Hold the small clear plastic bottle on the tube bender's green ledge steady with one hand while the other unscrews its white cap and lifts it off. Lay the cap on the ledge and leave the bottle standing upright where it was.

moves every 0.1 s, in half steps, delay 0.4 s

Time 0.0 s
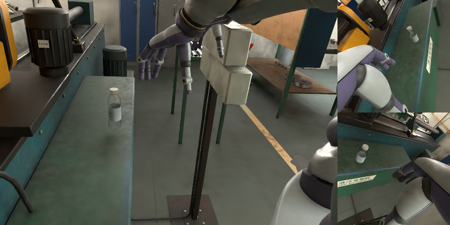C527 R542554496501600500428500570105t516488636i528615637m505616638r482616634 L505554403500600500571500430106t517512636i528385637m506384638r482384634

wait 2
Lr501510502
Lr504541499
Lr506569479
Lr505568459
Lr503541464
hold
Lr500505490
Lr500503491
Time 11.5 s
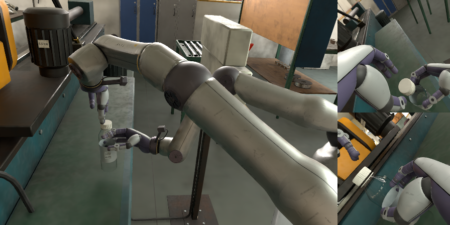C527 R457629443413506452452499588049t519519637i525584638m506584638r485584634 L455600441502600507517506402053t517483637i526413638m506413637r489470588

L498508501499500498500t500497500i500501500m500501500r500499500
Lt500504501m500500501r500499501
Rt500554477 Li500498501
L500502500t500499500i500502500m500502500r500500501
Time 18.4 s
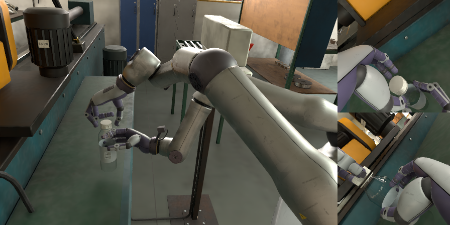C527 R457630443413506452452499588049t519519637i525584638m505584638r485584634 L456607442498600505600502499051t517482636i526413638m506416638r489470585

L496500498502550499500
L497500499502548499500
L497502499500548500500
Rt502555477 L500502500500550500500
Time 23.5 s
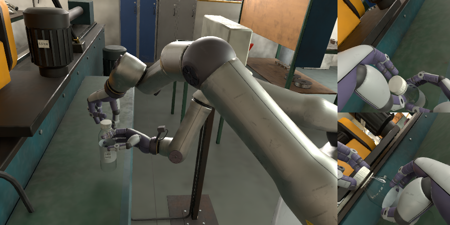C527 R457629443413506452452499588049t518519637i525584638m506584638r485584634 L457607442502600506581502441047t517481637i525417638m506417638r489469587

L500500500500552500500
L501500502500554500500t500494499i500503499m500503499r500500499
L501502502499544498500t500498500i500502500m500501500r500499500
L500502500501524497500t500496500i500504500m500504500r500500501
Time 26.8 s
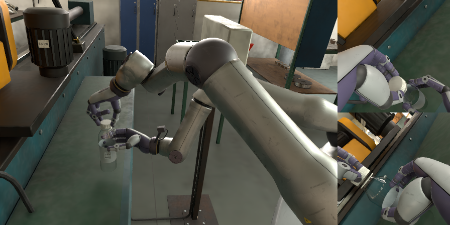C527 R457629443413506452452499587049t517518637i525584638m505584638r485584634 L456607442500600506598501478029t518471636i525424638m505425638r489472571

L503500501497474499500
hold
hold
L500502500500500500500
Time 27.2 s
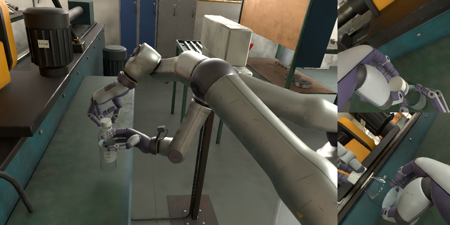C527 R457629443413506452452500588049t518519637i525584638m506584638r485584634 L456605442497600505594501534029t518471637i525425638m505426638r489472571

hold
hold
R502514499 L500490500
R502512499 L499476498501500502500
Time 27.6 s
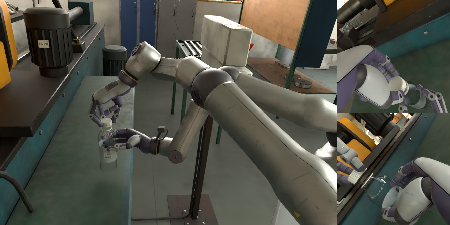C527 R457629443413506452452499588049t518518637i525584638m506584638r485584634 L457605442497600504591501541029t517471637i525425638m506426638r489472571

R503508501 L500468496500504504500
R502502499 L498468492500508507500
R500496500 L496476481494510509500
R501490502 L492486467489514509500
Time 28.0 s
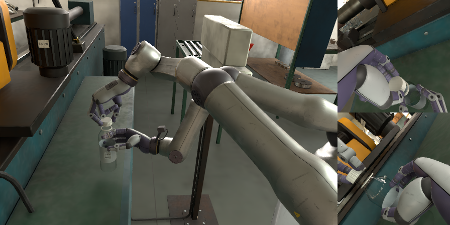C527 R457629443413506452452500588049t517519637i525584638m505584638r485584634 L457604442497600505591501541029t517471637i525425638m505426638r489472571

R500484507500502500500 L487498454486518508500
R498482513500504500500 L485506444486520508500
R498482527502508499500 L485514441488520507500
R496482544502514499500 L485520437490522506500
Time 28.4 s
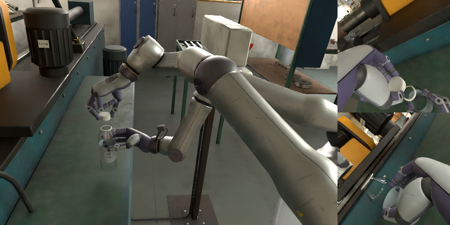C527 R457629443413507452452501588049t515519636i525584638m506585638r485585634 L456598439491600502593508535029t517471637i525425638m505426638r489472571

R495488566500520500500 L485534441491524505500
R493492581500524500500t506554478 L486548446494524501500
R491498594500528500500 L489560458498524497500t499477493
R490498599500530500500 L492568467500524496500
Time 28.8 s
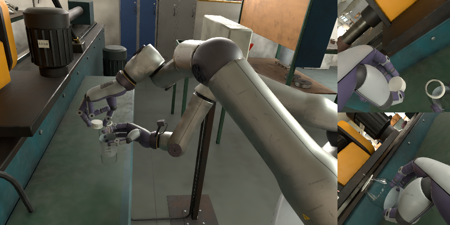C527 R457625448411507456456500590049t513519636i525583638m506585638r485586634 L452600426485599494597516519029t517471637i525425638m505426638r489472571

R492500603500532500500t507554478 L494570478500522493500
R490500604500532500500 L496570486502520492500
R489502602499532498500 L498566492505518492500
R491504601499532498500t508554478 L500562496506518491500
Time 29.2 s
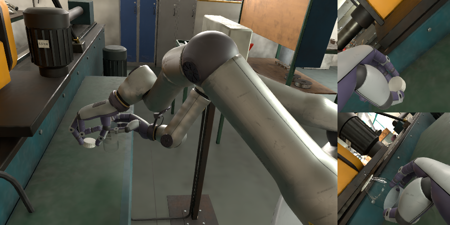C527 R455624467404507473473500596049t513519636i525583638m505585638r485586634 L449611416483598493598517500029t516471637i525425638m506426638r489472571

R489504598500530500500 L498558497506516491500t502478494
R490506592500528500500 L496554498506514491500
R492508580500526500500 L499552498505514492500
R493512562500520500500 L499546498505512492500
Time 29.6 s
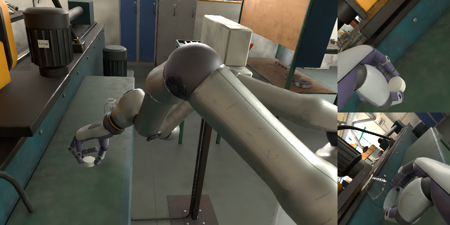C527 R452624491400507497497500600049t514519636i525584638m505585638r485586634 L449626413487599497598512485029t516471637i525425638m506426638r489472571

R494514544500514500500 L499542498505510492500
R497514530500510500500 L497540499505510492500
R499512517500506500500 L497534499503506493500
R499512510500504500500 L500528500
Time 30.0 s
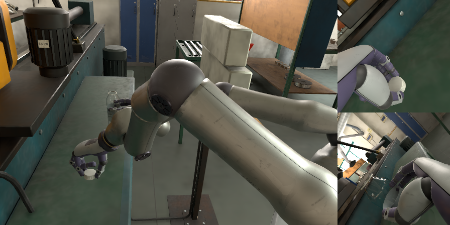C527 R450625511402507516516500599049t516519637i525584638m506585638r485585634 L449637413493600502597507475029t516471637i525425638m505426638r489472571

R499510503t507554477 L500520500
R501508502 L500516500499500498500
L500510500
R499504498
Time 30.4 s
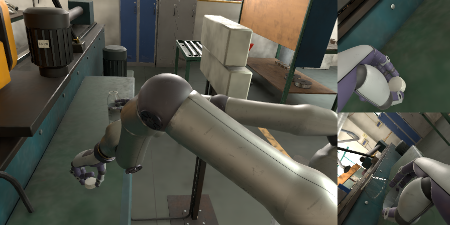C527 R450628517403507522522500597049t516519637i525584638m506585638r485585634 L449646413499600504595502470029t516471637i525425638m506426638r489472571

R499504498
Lt502477493
hold
L500504500
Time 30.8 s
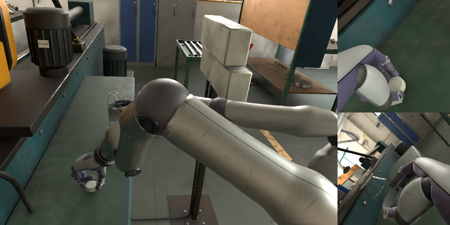C527 R450629518403507523523500597049t517519637i525584638m506585638r485585634 L449649413500600504595501470029t516471637i525425638m506426638r489472571

L500508500
L500510500
L500510500
L500512500
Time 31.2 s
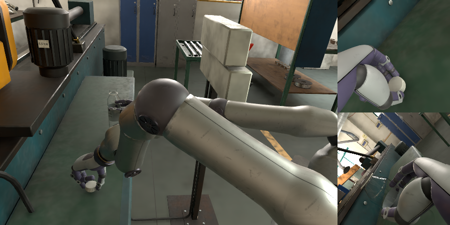C527 R450629518403507523523500597049t517519637i525584638m506585638r485585634 L449649413500600504595502470029t516471637i525425638m506426638r489472571

L498512501
L500510500
R500500500500500500500 L502500499
hold
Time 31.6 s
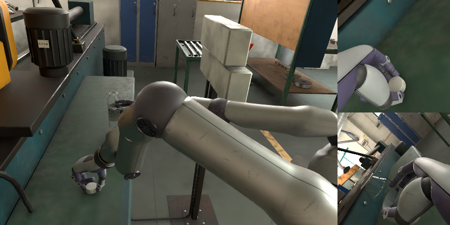C527 R450629518403507523523500597049t517519637i525584638m506585638r485585634 L449651413500600504595502470029t516471637i525425638m506426638r489472571

hold
hold
hold
hold
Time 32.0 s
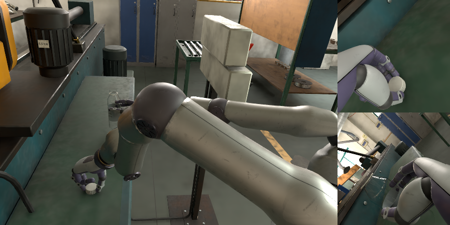C527 R450629518403507523523500597049t517519637i525584638m505584638r485585634 L449651413499600504595502470029t516471637i525425638m506426638r489472571

Rt503535490i498479495m500489497r500495499 Lt501486497i499507499m500507498
Rt500506500i500496500m500498500r500499500 Lt500498500i500501500m500501500
Rt500499500i500501500m500501500r500501500 Lt500501500i500499500m500499500
Rt500499500i500502500m500502500r500502500 Lt500501500i500499500m500499500
Rt500500499i500502500m500502500r500503500 Lt500501500i500498500m500498500
Rt500499500i500502500m500503500r500503500 Lt500502500i500498500m500497500
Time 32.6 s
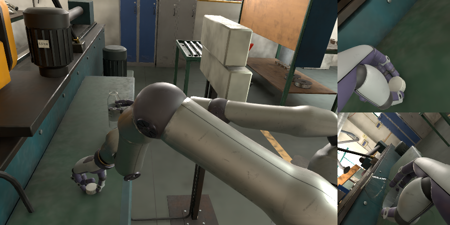C527 R450629518403507523523500597049t517518637i525584638m505585638r485585634 L449651413499600504595502470029t517471637i525425638m506426638r489472571

Rt500493500i501507500m500507500r499507500 L498500501t500505500i500495500m500495500r500500505
Rt500488500i501512500m500511500r499511500 Lt500504500i500497500r500499510
Rt500492500i501509500m500508500r499508500 Lr500499512
Rt499498500i500503500m500503500r500503500 Lr500498510
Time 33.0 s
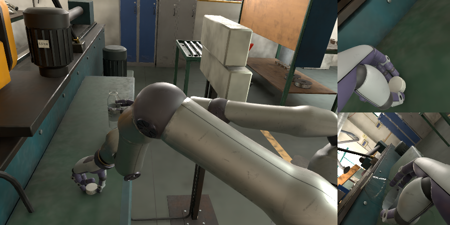C527 R450629518403507523523500597055t517516637i526586638m505587638r485587634 L449651413500600504595502470034t516474637i525423638m505424638r489472571

R502500499t499498500i500503500m500503500r500503500 L500498500t500503500i500497500m500497500r500498507
R508500498500502500500t500492500i501508500m500508500r499508500 L499490498501502502500t500508500i501492500m500492500r500499505
R519498496500504500500t500492500i501507500 L502478499r500499503
R533498489500506500500 L502464499502500503500
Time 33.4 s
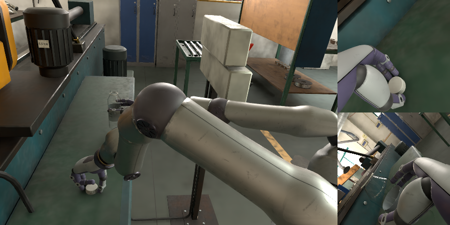C527 R450629518403507523523500597074t517506637i527597638m505597638r484597634 L449651413500600504595502470042t516478637i525419638m505419638r489471580

R547494485500510500500 L507448496502502503500
R561488477500512500500 L517434485502502503500
R571484471500514500500 L527426479502504503500
R573478466500512500500 L535426477
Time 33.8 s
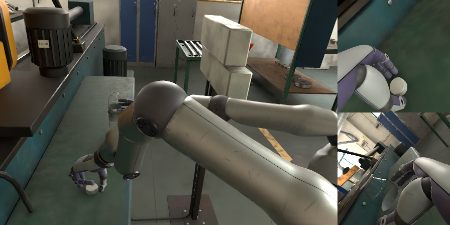C527 R452629517403507524524500597087t517500637i527603638m506603638r483603634 L449649413499600504595502469055t516484637i526413638m506412638r489470588

R565476468499508498500 L535432477501504502500
R553478472 L530444477
R537484480500502500500 L522462482
R518492491 L510482494
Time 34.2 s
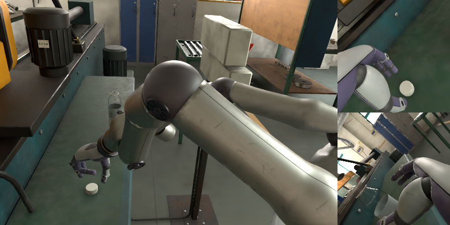C527 R465627513406507532532500595090t516498637i527604638m506605638r483605634 L452635410496600506594506467058t516486637i526411638m506411638r489469588

hold
hold
hold
hold
